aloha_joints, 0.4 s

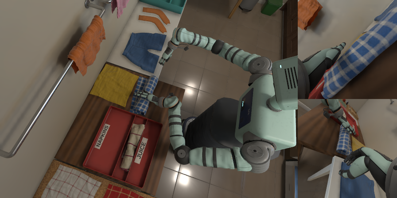R joints 53 48 -18 82 109 -97 -7, 587 -241 98, 0 0 -100, 47 88 0, 25, tips 13 20 104, 18 58 105, 3 58 105. L joints 67 29 -69 90 22 -85 112, 624 30 23, 46 0 -89, -89 0 -46, 25, tips 47 -87 62, 22 -120 82, 3 -129 85. Torso joints 201. Base. Camera 559 425 1024, 4 -38 -92, -95 -31 8
[1.161, 0.510, -1.210, 1.569, 0.384, -1.482, 1.946, 0.31, 0.047, -0.087, 0.062, 0.022, -0.120, 0.082, 0.003, -0.129, 0.085, 0.926, 0.832, -0.322, 1.438, 1.896, -1.693, -0.124, 0.31, 0.013, 0.020, 0.104, 0.018, 0.058, 0.105, 0.003, 0.058, 0.105, 0.201, 0.000, 0.000, 0.000]

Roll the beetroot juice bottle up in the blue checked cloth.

[1.094, 0.500, -1.197, 1.672, 0.370, -1.596, 1.982, 0.31, 0.048, -0.087, 0.062, 0.022, -0.120, 0.082, 0.003, -0.129, 0.085, 0.925, 0.830, -0.323, 1.435, 1.893, -1.692, -0.127, 0.31, 0.013, 0.021, 0.104, 0.018, 0.059, 0.105, 0.003, 0.058, 0.105, 0.202, 0.000, 0.000, 0.000]
